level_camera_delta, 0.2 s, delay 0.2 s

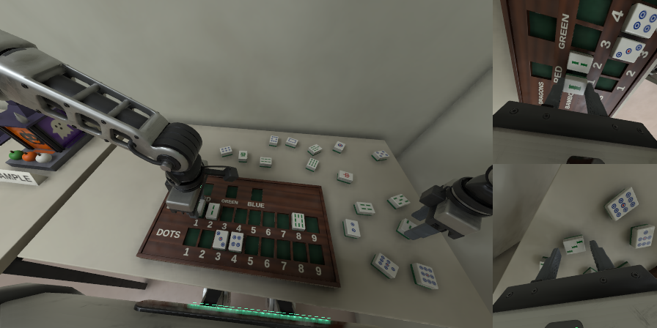R 412 400 143, 0 100 0, -72 0 -69, 56. L -126 389 189, -9 100 1, -13 0 -99, 39. Base. Head 5 50. Camera 441, 0 77 64, 100 0 0

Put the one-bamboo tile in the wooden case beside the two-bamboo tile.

R500515500500501500500 L500518500500500500491 B500500500 E500499
